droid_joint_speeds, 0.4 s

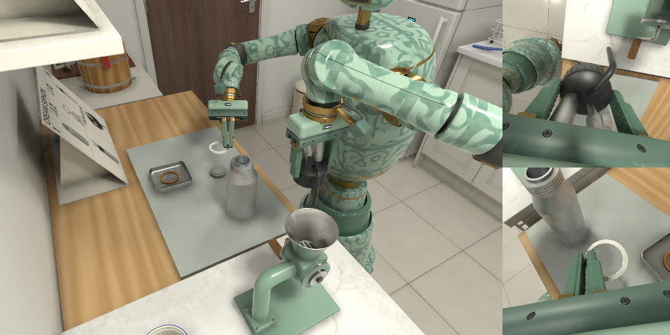R joints 81 23 -74 105 -123 65 -15, 480 83 149, 17 71 -68, 97 -24 -1, 5. L joints -15 107 47 119 -110 126 -81, 364 368 270, -1 0 -100, 98 19 -1, 68. Torso joints 302. Base. Camera 632 846 694, -22 -74 -63, -97 26 3

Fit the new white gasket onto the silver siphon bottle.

[0.37, -0.43, 0.07, -0.21, 0.00, 0.25, 0.22, 1.00, 0.00, 0.00, 0.00, 0.00, 0.00, 0.00, 0.00, 0.47, 0.000, 0.000, 0.000, 0.000]
